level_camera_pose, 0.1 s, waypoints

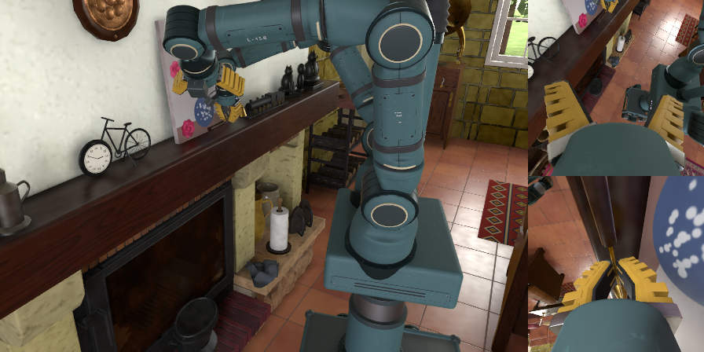R -113 413 1407, 4 95 31, -90 -10 43, 3. L -109 204 892, 10 65 76, 99 -1 -12, 87. Camera 1523, 1 41 91, 100 -1 0
R472603602504595531410490543003 L473551473510565576599499488087

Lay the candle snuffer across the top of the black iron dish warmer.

R482603594503595531411489544000
